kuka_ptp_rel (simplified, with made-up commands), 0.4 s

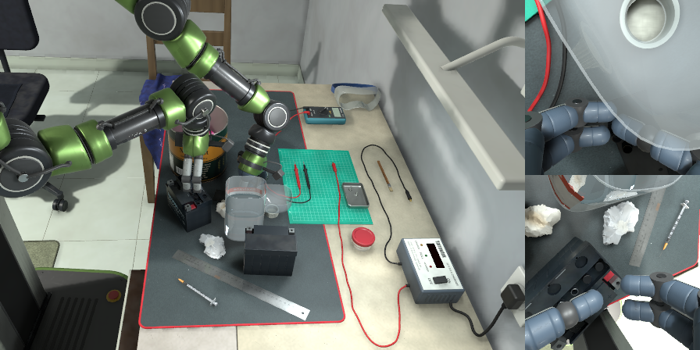R joints -39 13 83 12 -85 130, 449 41 120, -1 -41 -91, -3 -91 41, 14, tips 0 -16 130, 12 15 130, -12 15 130. L joints -2 44 8 34 -78 43, 583 144 5, 0 0 -100, -54 -84 0, 0, tips 0 8 129, 12 -5 130, -12 -9 131. Torso joints 725. Base. Camera 555 -709 862, 5 74 -67, 100 0 7

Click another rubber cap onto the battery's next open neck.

R: PTP_REL {A1 0.54, A2 0.09, A3 0.21, A4 1.70, A5 -0.10, A6 -0.35}
R: GRIP(14.6)
L: PTP_REL {A1 -0.02, A2 -5.47, A3 12.13, A4 -0.61, A5 -5.53, A6 3.78}
L: GRIP(0.6)
